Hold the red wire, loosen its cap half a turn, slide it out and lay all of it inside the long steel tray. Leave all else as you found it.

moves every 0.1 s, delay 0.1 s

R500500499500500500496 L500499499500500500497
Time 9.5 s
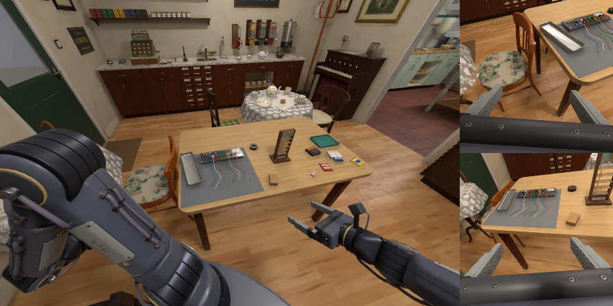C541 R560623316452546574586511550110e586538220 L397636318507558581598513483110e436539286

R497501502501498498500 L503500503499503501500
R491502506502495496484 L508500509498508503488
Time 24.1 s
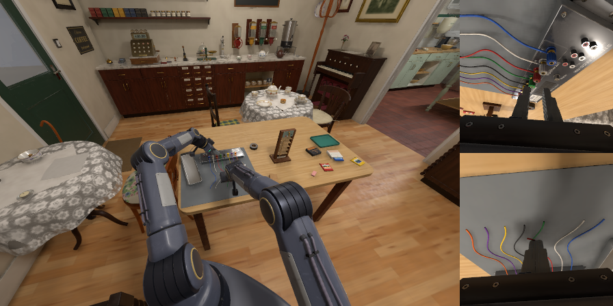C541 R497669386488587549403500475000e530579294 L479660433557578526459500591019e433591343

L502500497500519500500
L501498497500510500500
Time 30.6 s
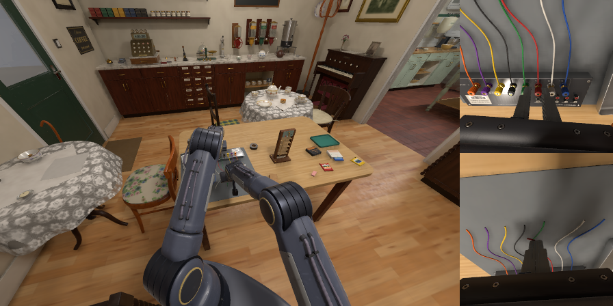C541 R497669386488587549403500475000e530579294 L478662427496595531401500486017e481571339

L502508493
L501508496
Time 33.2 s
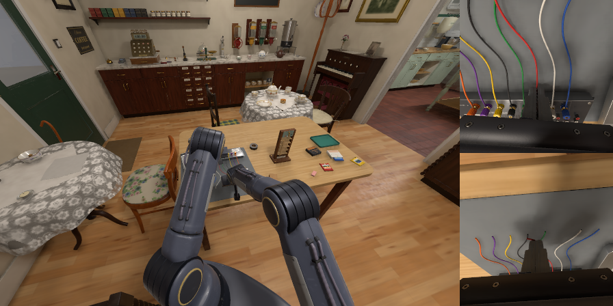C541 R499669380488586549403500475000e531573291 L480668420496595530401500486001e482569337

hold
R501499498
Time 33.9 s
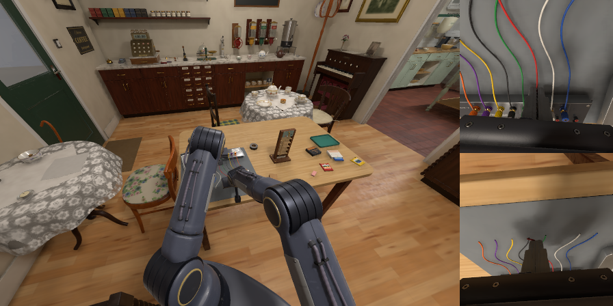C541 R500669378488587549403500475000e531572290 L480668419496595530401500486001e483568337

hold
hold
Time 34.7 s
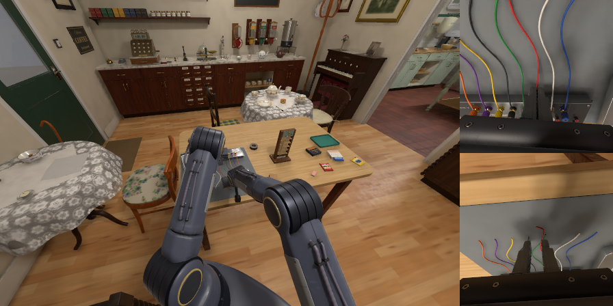C541 R500667378488587549403500475016e531571290 L480668419496595530401500486001e483568336

R519481493500500500504 L500489499503498501500
R533481490 L501483498505497501500
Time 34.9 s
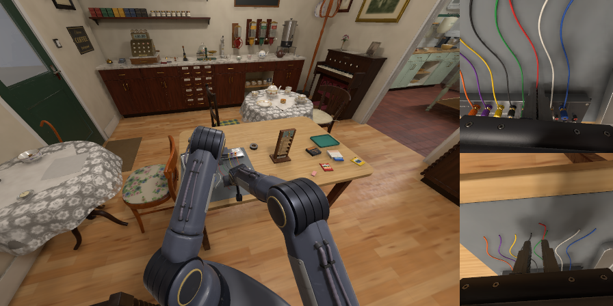C541 R502664377488587549403500475016e532569289 L480667419495595530401500485001e483568336

R544485486500500501507 L500476497506497501500
R551487484 L501469496507497501500
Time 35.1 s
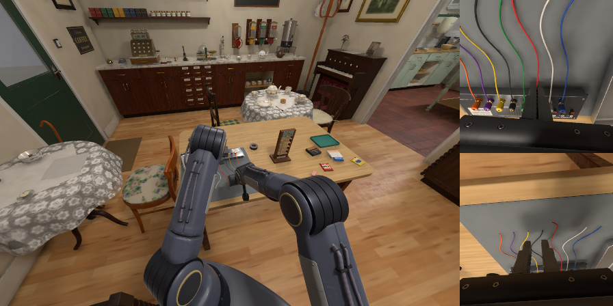C541 R513660374487586549403500475023e542562286 L480662419493593535401500483001e484563332

R554487483500500500503 L501462493508496502500
R556487482 L502455489509496502500
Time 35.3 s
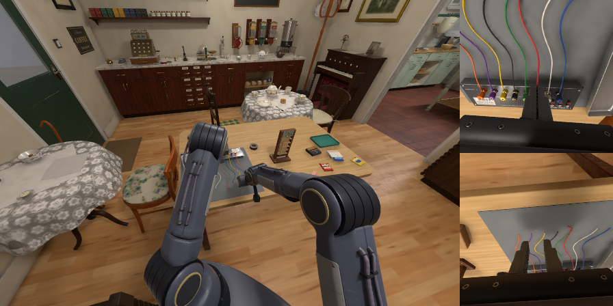C541 R524657371487586549403500475026e550558283 L480654418491591540402499480001e486559327

R556488481499500500503 L503451486509497502500
R553489483 L501452483508498502500
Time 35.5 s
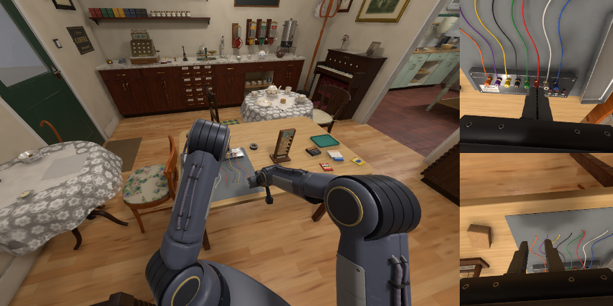C541 R536655367487587548403500475029e560554280 L481644415489588546402500478001e487552320

R547490485500500500500 L500456481507498502500
R535492489 L495462482505498501500
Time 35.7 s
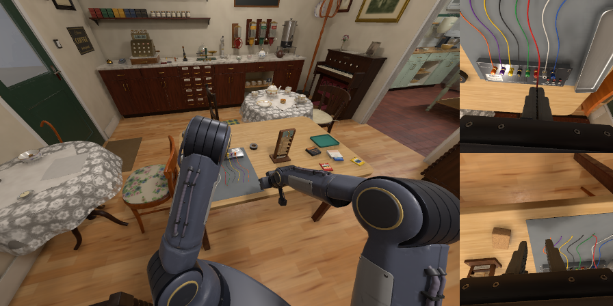C541 R546653364487587548403499475029e568553276 L481635411487585551403500477001e487547312

R523494492 L490468483504498501500
R510497496 L483477486503498501500
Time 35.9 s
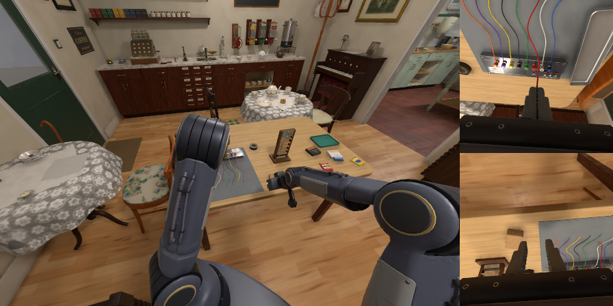C541 R552652363487587548403499475029e572552274 L479628408486584553403500475000e485543307

L477482488502498501500
L470487492501497501500
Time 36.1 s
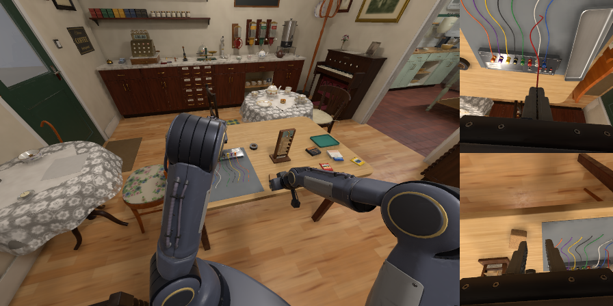C541 R552651363487587548403499475029e572552274 L476625406485583554403500474000e484542304

L466492494501496500500
L464495496500496500500
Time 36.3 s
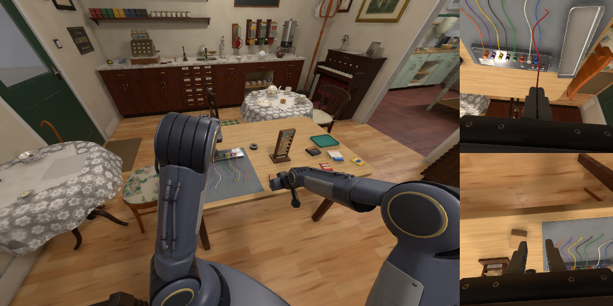C541 R553651363487587548403499475029e573552274 L469622405484582554404500472000e481540302

L463496496500496500500
L462496496500496501500
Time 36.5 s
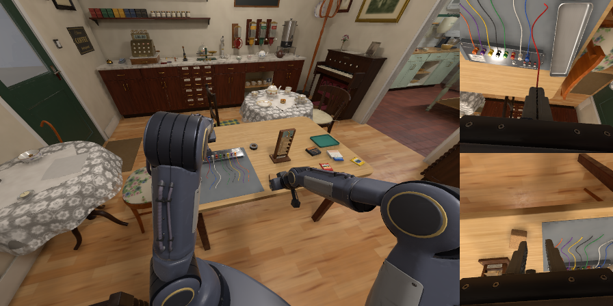C541 R553652363487587548403499475029e573552274 L459621404482582554405500469000e475539301

L463496496501496501500
L467496496501496500500
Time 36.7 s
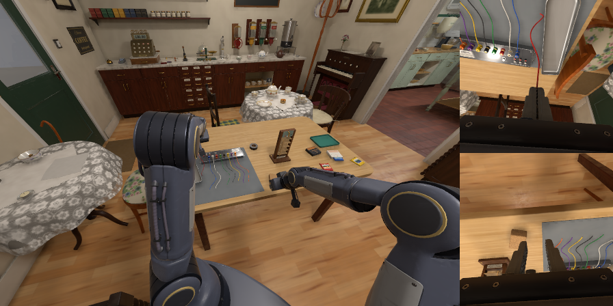C541 R553652363487587548403499475029e573552274 L453621403480582553406499466000e473539301

L471496496500496500500
L476497497500497500500
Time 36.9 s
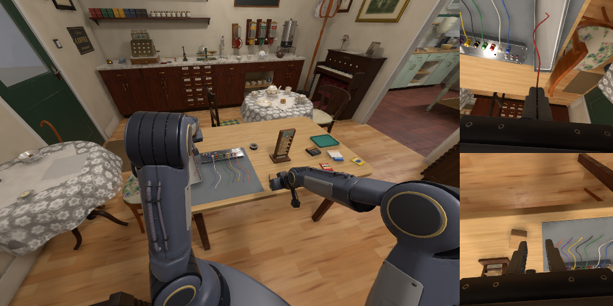C541 R553652363487587548403499475029e573552274 L446620402479582553407500464000e470538301

L481497498
L487498498501499500500
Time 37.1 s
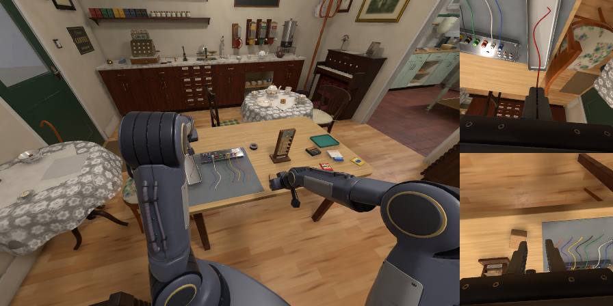C541 R553652363487587548403499475029e573552274 L440620402478582553408500462000e467538301

L492498498
L497498498500499501500
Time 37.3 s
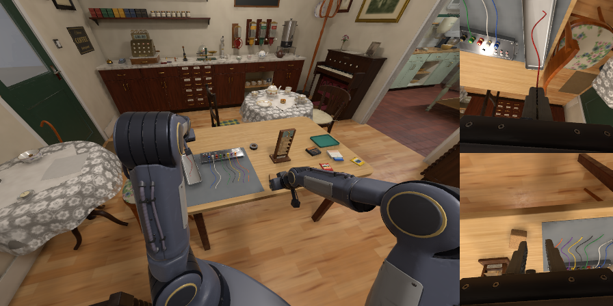C541 R553652363487587548403500475029e573552274 L439620402478582553408500461000e466538301

hold
L501499499
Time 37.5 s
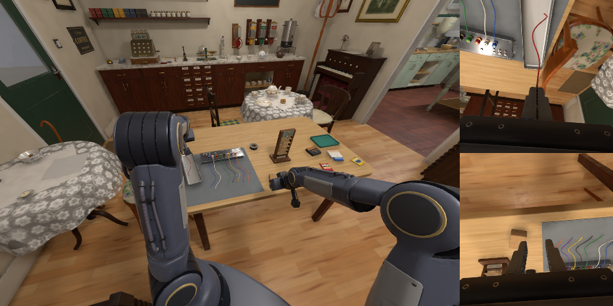C541 R553652363487587548403499475029e573552274 L438620402477582553408499461000e466538301

hold
hold
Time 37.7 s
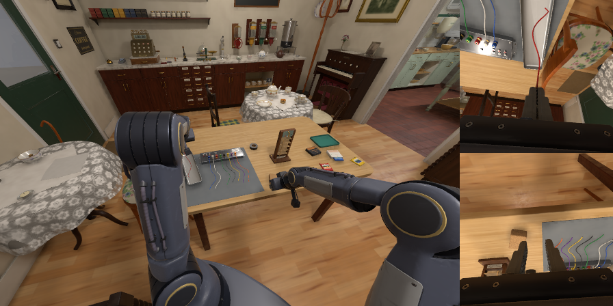C541 R553652363487587548403499475029e573552274 L438620402477582553408499461000e466538301

hold
hold
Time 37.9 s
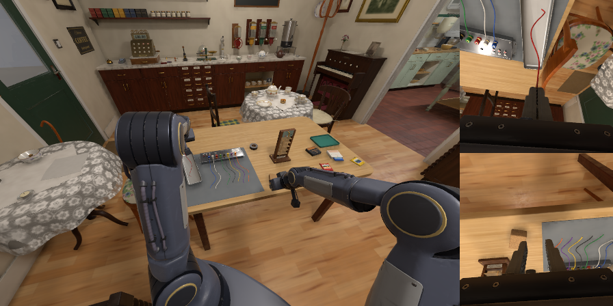C541 R553652363487587548403499475029e573552274 L438620402477582553408499461000e466538301

hold
hold
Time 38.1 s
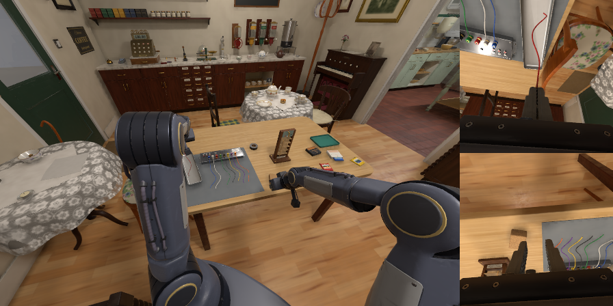C541 R553652363487587548403499475029e573552274 L438620402477582553408499461000e466538301

hold
hold
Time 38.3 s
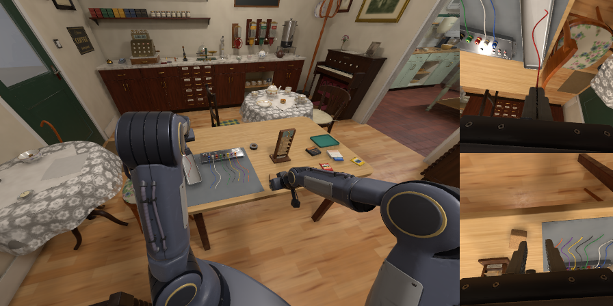C541 R553652363487587548403499475029e573552274 L438620402477582553408499461000e466538301

hold
hold
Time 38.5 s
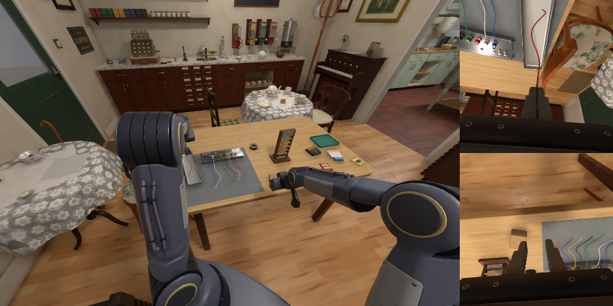C541 R553652363487587548403499475029e573552274 L438620402477582553408499461000e466538301

hold
hold
